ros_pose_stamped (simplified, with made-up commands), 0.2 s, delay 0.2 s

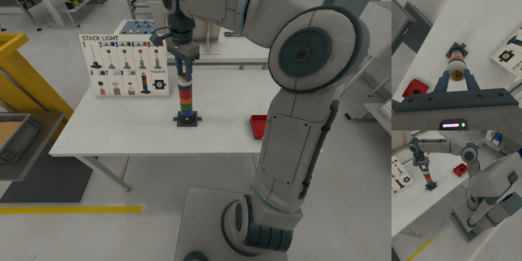R 480 277 1037, 0 0 -100, 61 79 0, 38. Base. Head 9 54. Camera -5 161 1373, 58 9 -81, 15 -99 0
pose: {position: {x: 0.4795, y: 0.2773, z: 1.0366}, orientation: {x: -0.325, y: -0.946, z: -0.001, w: 0.001}}
gripper: {position: 0.0381}
base: {forward: 0.0000, left: 0.0000, turn_left: 0.000}
head: {pan: 0.151, tilt: 0.948}

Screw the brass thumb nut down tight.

pose: {position: {x: 0.4805, y: 0.2771, z: 1.0358}, orientation: {x: 0.120, y: -0.993, z: -0.002, w: 0.003}}
base: {forward: 0.0002, left: 0.0000, turn_left: 0.000}
